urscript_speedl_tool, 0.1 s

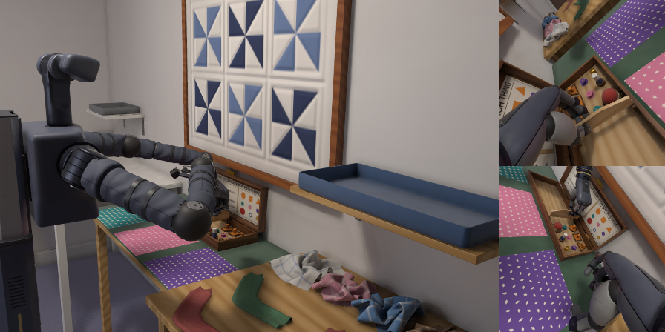R -117 528 1481, 0 100 0, 30 0 95, 36, tips 15 12 112, 15 82 113, 6 44 74, -10 40 66, -22 39 60. L -132 626 1842, 3 100 1, -54 1 84, 1, tips 15 -39 124, 24 -55 125, 6 -54 126, -10 -43 56, -22 -42 51. Base. Camera 705, 0 23 97, 100 -1 0

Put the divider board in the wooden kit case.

speedl(in_tool([0.000, 0.000, 0.000, 0.00, 0.00, 0.00]), a=5) # right
rq_move(158) # right
set_thumb([0.000, 0.000, 0.000]) # right
set_index([0.000, 0.000, 0.000]) # right
set_middle([0.000, 0.000, 0.000]) # right
set_ring([0.000, 0.000, 0.000]) # right
set_little([0.000, 0.000, 0.000]) # right
speedl(in_tool([0.001, 0.002, 0.018, 0.00, 0.00, 0.00]), a=5) # left
rq_move(255) # left
set_thumb([0.000, 0.000, 0.000]) # left
set_index([0.000, 0.000, 0.000]) # left
set_middle([0.000, 0.000, 0.000]) # left
set_ring([0.000, 0.000, 0.000]) # left
set_little([0.000, 0.000, 0.000]) # left
set_base([0.000, 0.000, 0.00])
